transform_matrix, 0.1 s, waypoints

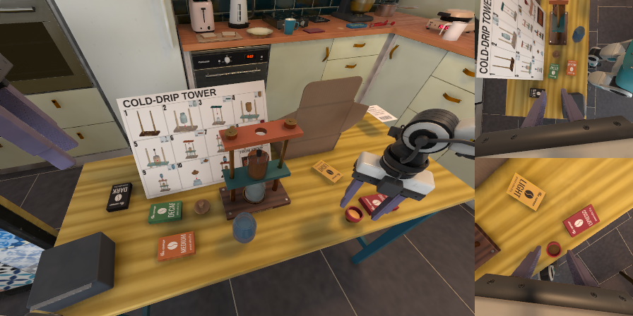R 450 -275 62, 0 0 -100, -36 -93 0, 66. L 342 336 294, 12 -17 -98, -82 -57 0, 38. Base. Head 8 46. Camera 150 11 522, 69 10 -72, 14 -99 0
right matrix: 0.933 -0.361 0.000 0.450 -0.361 -0.933 -0.002 -0.275 0.000 0.002 -1.000 0.062; gripper: 0.066
left matrix: 0.551 -0.825 0.124 0.342 -0.807 -0.565 -0.172 0.336 0.212 -0.005 -0.977 0.294; gripper: 0.038
base: 0.000 0.000 0.000
head: 0.139 0.803

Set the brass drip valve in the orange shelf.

right matrix: 0.935 -0.354 -0.003 0.451 -0.354 -0.935 -0.001 -0.275 -0.002 0.002 -1.000 0.040
left matrix: 0.542 -0.832 0.121 0.343 -0.814 -0.555 -0.169 0.335 0.208 -0.007 -0.978 0.295
head: 0.137 0.803
